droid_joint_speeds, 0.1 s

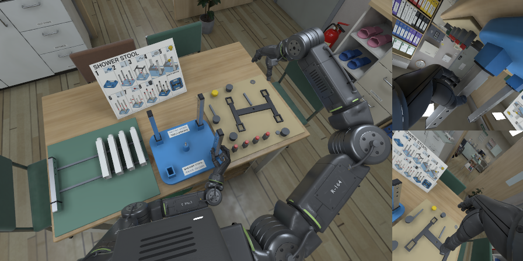R joints 119 62 -102 76 96 -69 6, 595 -401 1149, 0 0 -100, 99 16 0, 81, tips 13 -10 103, 18 89 104, 3 90 105, -11 90 102, -24 88 86. L joints 32 -6 -93 80 -70 -61 4, 433 -213 877, 97 13 19, -13 99 0, 20, tips 13 -24 104, 19 -56 105, 5 -56 105, -8 -36 47, -18 -35 43. Torso joints 702. Base. Camera 130 -31 1683, 45 -13 -88, -24 -97 2

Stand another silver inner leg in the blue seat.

[0.00, 0.00, 0.00, 0.00, 0.00, 0.00, 0.00, 0.00, 0.000, 0.000, 0.000, 0.000, 0.000, 0.000, 0.000, 0.000, 0.000, 0.000, 0.000, 0.000, 0.000, 0.000, 0.000, -0.13, 0.00, -0.05, 0.26, 0.00, -0.14, -0.26, 0.63, 0.000, 0.051, 0.000, -0.004, -0.047, -0.001, 0.000, -0.048, 0.000, 0.001, 0.001, 0.022, -0.005, -0.007, 0.014, 0.000, 0.000, 0.000, 0.00]
